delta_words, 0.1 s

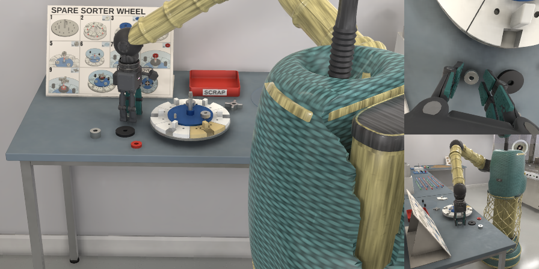R -203 932 1867, 1 100 0, -23 0 -97, 45. Base. Camera 958, 1 47 88, 100 -2 0

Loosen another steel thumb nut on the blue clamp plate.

R up 7 cw 1 B500500500
